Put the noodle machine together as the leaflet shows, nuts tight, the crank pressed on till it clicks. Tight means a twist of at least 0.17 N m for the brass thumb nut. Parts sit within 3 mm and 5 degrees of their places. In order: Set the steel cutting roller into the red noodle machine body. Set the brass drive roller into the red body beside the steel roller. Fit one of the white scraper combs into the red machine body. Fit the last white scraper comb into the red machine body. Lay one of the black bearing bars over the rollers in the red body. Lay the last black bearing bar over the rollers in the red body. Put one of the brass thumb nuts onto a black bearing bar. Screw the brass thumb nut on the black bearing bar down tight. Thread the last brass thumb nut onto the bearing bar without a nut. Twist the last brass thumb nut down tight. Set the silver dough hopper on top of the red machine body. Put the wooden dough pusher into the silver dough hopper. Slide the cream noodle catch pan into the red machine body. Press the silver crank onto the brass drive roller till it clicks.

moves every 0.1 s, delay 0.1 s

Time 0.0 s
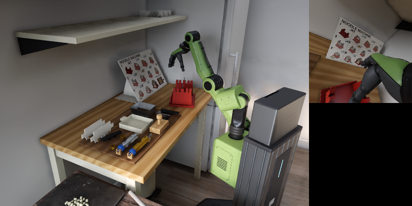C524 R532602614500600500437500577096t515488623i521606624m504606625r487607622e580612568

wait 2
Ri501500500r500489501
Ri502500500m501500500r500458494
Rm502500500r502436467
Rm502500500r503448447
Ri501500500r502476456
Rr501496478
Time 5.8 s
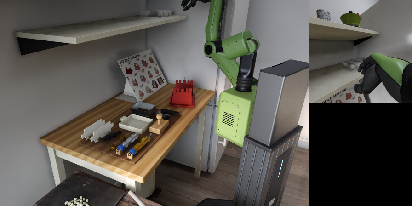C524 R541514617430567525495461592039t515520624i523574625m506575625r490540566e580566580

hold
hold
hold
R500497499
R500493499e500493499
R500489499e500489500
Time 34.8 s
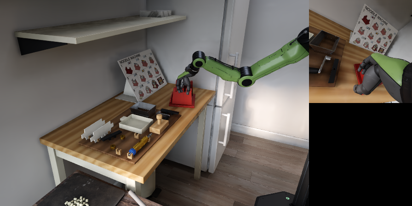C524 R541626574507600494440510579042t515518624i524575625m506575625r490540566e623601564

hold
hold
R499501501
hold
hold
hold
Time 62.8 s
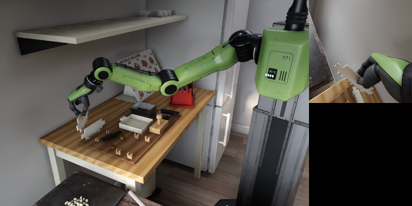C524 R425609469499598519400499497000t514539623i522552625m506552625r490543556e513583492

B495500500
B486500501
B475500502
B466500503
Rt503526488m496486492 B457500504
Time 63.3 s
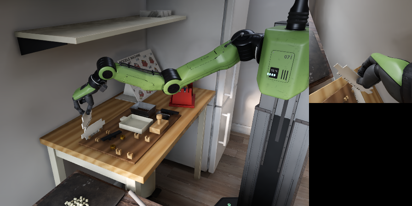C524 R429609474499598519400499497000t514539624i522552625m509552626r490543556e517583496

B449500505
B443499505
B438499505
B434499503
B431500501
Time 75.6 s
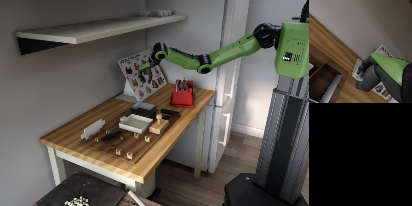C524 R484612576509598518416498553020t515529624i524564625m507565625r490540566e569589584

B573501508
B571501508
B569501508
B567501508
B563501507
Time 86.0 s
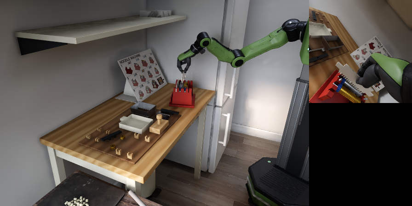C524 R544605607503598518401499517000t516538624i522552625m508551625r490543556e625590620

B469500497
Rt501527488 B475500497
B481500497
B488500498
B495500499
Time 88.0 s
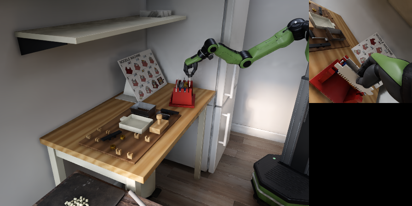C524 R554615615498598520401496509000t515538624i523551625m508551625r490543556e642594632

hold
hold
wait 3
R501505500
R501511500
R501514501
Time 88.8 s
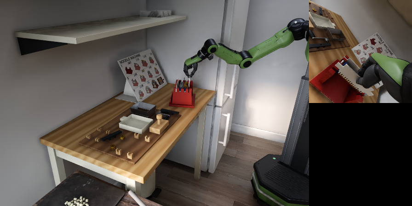C524 R554615615498598520401496509000t515538624i522552625m508551625r490543556e642594632

R500513501
R500512500t500527488i499488495m496484491
R500513499
R500513500499500500500
R500511500i497490496
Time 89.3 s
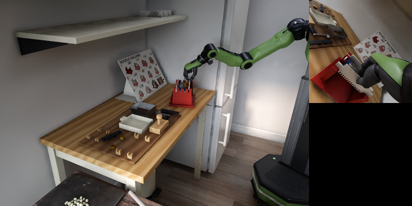C524 R554623615498598520400496509000t515538624i524552625m508551625r490543556e644597633

R500509500
R501507500
hold
hold
hold
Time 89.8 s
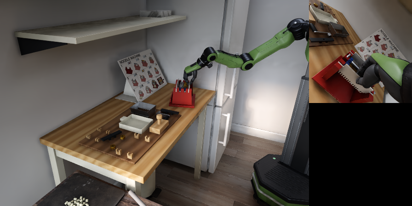C524 R554627615498598519401496509000t515538624i524552626m507551626r490543556e645598633

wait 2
Rt500514495i499495498m498492496
Rt499500500i500499500m500499500
Rt500499500i500502500m500501500
R500501500t500498500i500503500m501503500
Rt500497499i500504499m500504499
Rt500493499i500508499m500511499r500499502
Rt500495500i500507500m499509500r500499505
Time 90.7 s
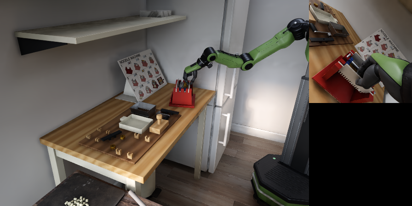C524 R554627615498598519401496509004t515535624i524555625m508554626r490543556e645598633

Rt500499500m499506500r500499505
Rm499501500r500499505
Ri499500500r500499505
R500495499r500499505
R500486497r500499503
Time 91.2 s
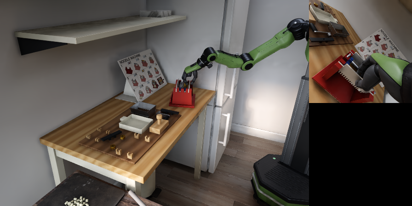C524 R554627615498598519401496509015t515532624i524562625m506562625r490541562e645598633

R500476497499501500500
R500469498498503500500
R500471503495509499500
R500479510491519498500
R500490515489524498500
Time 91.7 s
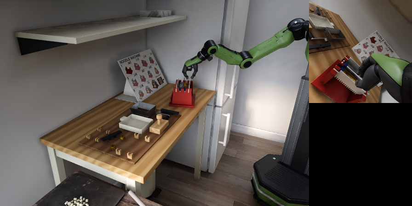C524 R554615614499599516401497516014t515532624i523562625m506562625r490540566e642594632

R501499517490525499500
R501503516492521499500
R501504512494516499500
R501503507497509500500
R500501503499504500500
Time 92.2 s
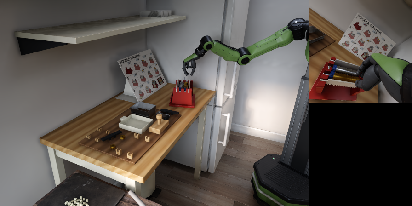C524 R554614621505600498415505552014t515532624i523562625m506562625r490540566e639589633

hold
hold
hold
B500500503
B500500513
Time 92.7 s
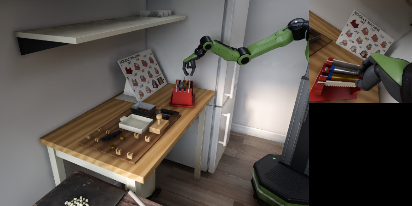C524 R554614622505600497417506555014t515532624i523562625m506562625r490540566e639589633

B500500528
R500499497 B500500544
B500500556
R501500498500499500500 B500500565
R501500499 B500500571
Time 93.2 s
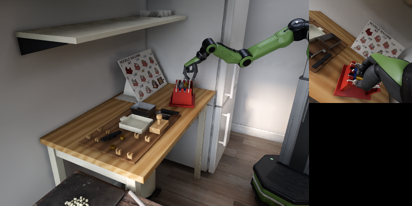C524 R553614593505600497410506543014t515532624i523562625m506562625r490540566e636589619

B500500574
B500500574
B500500571
B500500565
B500500556
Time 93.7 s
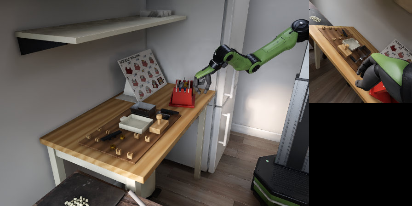C524 R563614540506600499402506517014t515532624i523562625m506562625r490540566e636589588

B500500544
R500500501 B500500531
B500500516
R499500502500501500500 B503500504
B509500499
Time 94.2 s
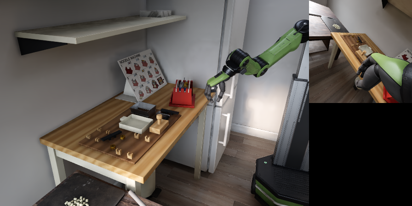C524 R572614518506600500400506505014t515532624i523562625m506562625r490540566e639589571

B518500498
B528500499
B537500500
B545500500
B551500500
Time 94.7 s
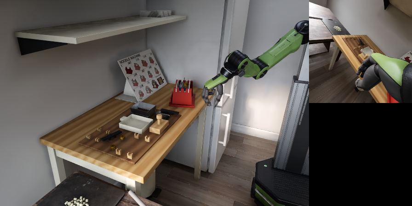C524 R566614506506600500400506505014t515532624i523562625m506562625r490540566e635589561

B557500500
B563500500
B567500499
B569500499
B571500500
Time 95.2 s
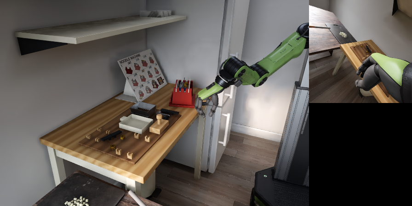C524 R554614476506600500400506506014t515532624i523562625m506562625r490540566e623589532

B571500500
B570500500
B567500500
B564500500
B559500499
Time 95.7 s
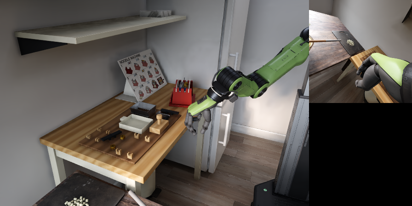C524 R539615442506600500400506506014t515532624i523562625m506562625r490540566e608589498

B553500499
B546500500
B539500500
B531500500
B522500500
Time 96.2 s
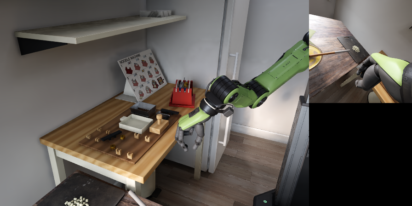C524 R529615419506600500400506506014t515532624i523562625m506562625r490540566e597589473

B513500500
B505500498
B503500491
B507500479
R499500500 B512500465
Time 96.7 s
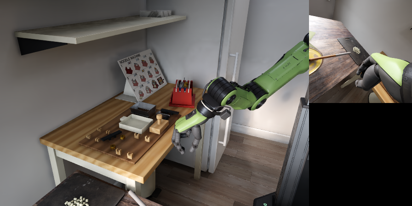C524 R526614417506600500400506507014t515532624i523562625m506562625r490540566e595589468

R498501499 B516499453
R498501500 B520499442
B524499435
B526498429
R500500500 B527498424
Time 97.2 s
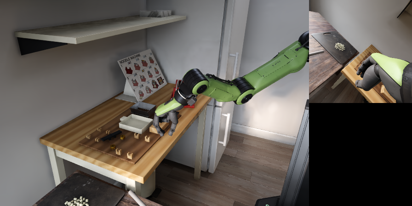C524 R509614446506600499404506527014t515532624i523562625m506562625r490540566e587589481

B527498423
B527498424
B526498425
B525498430
B523498437
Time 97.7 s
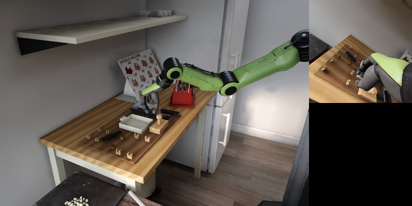C524 R495614492505600497416506553014t515532624i523562625m506562625r490540566e580589503

B520499446
R500499499 B516499456
R501499499 B511499468
R501499499 B507499480
hold
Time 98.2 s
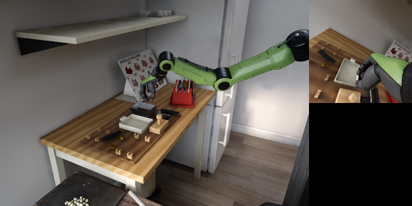C524 R492614520505600496426506567014t515532624i523562625m506562625r490540566e578589519

R501499498
hold
R501500500
hold
hold
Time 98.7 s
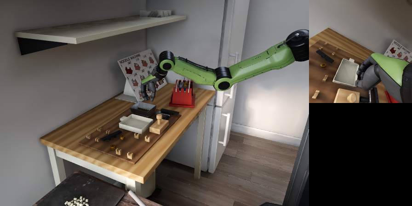C524 R493614521504600496426506567014t515532624i523562625m506562625r490540566e578589520

hold
B500500500
Rt499498501i500503501m500498499
Rt499488503i499514503m499491494
Rt499473502i496530502m499482475
Rt500463499i493537498m500484460
Rt501467496i494530495m501494461
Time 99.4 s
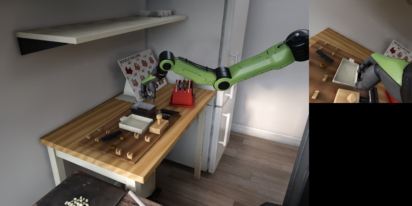C524 R493614521505600496426506567028t514521627i522576628m505552616r490540566e578589520

Ri495516496m501500476
Rm500500489
Rm500499495
Rt500499500
R502502502500502500500t500514502i500488502
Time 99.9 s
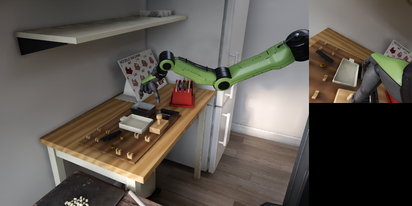C524 R493614521505600496426506567071t515488623i515606624m506544575r490540566e578589520

R505506506499507500500t500518502
R509511512498513500500i500485501
R513516519497519501500t500511500i500489500
R516519524498523502500t500512500i500489500
R519521526498526502500t500513500i500489500
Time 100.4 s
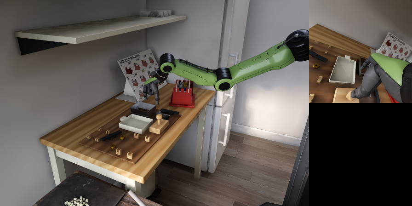C524 R496619526503600493439507579045t515506625i515589626m506544574r490540566e580591523

R520520527499527503500t500511500i500489500
R521519528500528503500t500504500
R521517529501527504500t500505499i500493499m500500499
R522516529502527505500t500499500i500497500m500500501
R523515529503527505500t500503500i500497500m500500501
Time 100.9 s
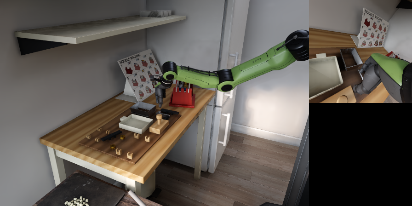C524 R506629540493599492483506598025t515519625i515575625m506544574r490540566e586594530

R524514530505527506500t501507499i501491499m500500499r500500499
R523513529506526506500t500502500i500498500m500500499r500500501
R522512527506523506500t500508499i500492499r500500499
R519511523506519506500t499498500i499503500m500500501r500500501
R514510516504514504500i499503500
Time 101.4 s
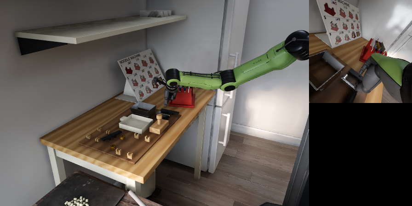C524 R517637556481598507530499595017t516524624i516568625m506544573r490540566e592597538

R509507509502509503500
R504503504
R502501501
hold
hold
hold
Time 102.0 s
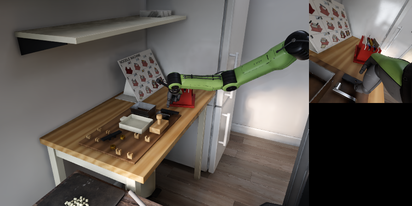C524 R521640562478597514544497590020t515522624i515571625m506544574r490540566e594598540

R500499500500500500500
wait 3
R501509505
R502518509
R502523508
R501523503499500500500
R501519500499500500500
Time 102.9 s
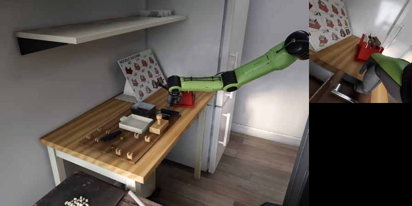C524 R521646564478597514544497590020t515522624i515571625m506544574r490540566e594599539

R500513500499500501500
R500507500
hold
hold
Rt500503500i500497500
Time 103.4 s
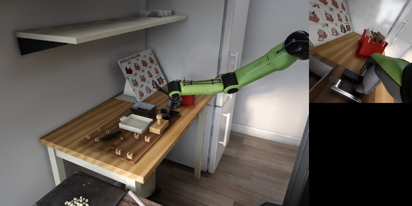C524 R521652564477597512544499590020t515522624i515571625m506544574r490540566e595600538

Rt500511500i500489500
Ri501489500
Rt500510500i501490500
Rt501503499i501496499r500500499
Rt501510497i501489496m500500497r500500497
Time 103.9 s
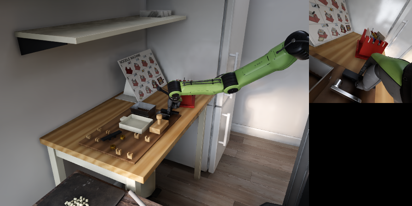C524 R521652564477597512544499590007t515531625i515563626m506544574r490540566e595600538

Rt502518493i503482492
Rt502519493i503482493m500500497r500500497
Rt502521493i503481493m500500497r500500497
Rm500500497r500500497
Rm500500497r500500497
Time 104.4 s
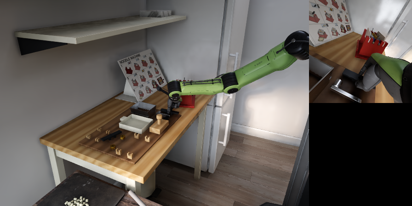C524 R521652564477597512544499590006t515532624i515561625m506544570r490540562e595600538

Rt502520493m500500497r500500497
hold
R500498500m500500497r500501497
R500492500
R499483500501499500500m500500497
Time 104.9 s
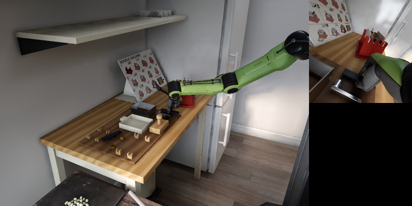C524 R521652564478597513544498590005t515532624i515561625m506544566r490541557e595600538

R497472498502497500500r500501499
R494463494502495499500
R489455486501490499500m500501499r500502499
R484452478500484499500
R481457471499479499500
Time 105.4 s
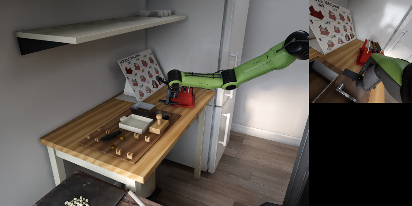C524 R517633560477596512533496594006t515532624i515561625m507545563r490543556e594597541

R480464467498476499500
R481471467499476500500
R482476469499478500500
R486483476500483500500
R490488483500488501500
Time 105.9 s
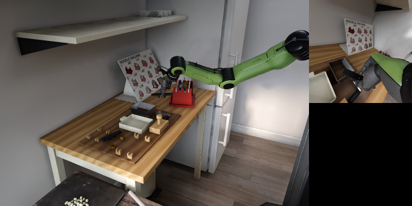C524 R508617544475597500493498600006t515532624i515561625m507545563r490543556e590595538

R495494491500494501500
R498498497
hold
hold
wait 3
B500500496
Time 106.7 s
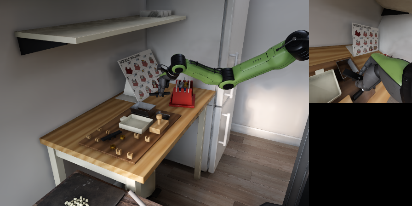C524 R506615540475597498485498599006t515532624i515561625m507545563r490543556e589594537

B499500484
B498500466
R501499502 B497500449
B497500438
B497500433
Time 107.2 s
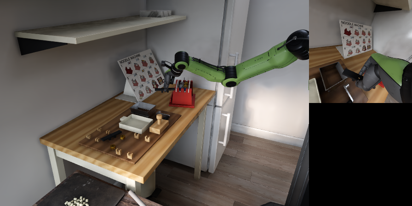C524 R516615560475597502496497600006t515532624i515561625m507545563r490543556e596594546

R500500500 B497500433
B497500439
B497500449
B497500463
R500500498 B498500481
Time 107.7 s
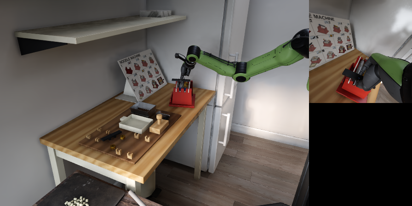C524 R541615597475597507518498598006t515532624i515561625m507545563r490543556e617594565

hold
R499499498
hold
hold
R501500500
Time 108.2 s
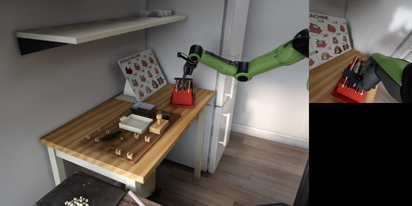C524 R543615599476597507520498598006t515532624i515561625m507545563r490543556e620594567

hold
hold
hold
hold
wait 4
R498509499500499500500
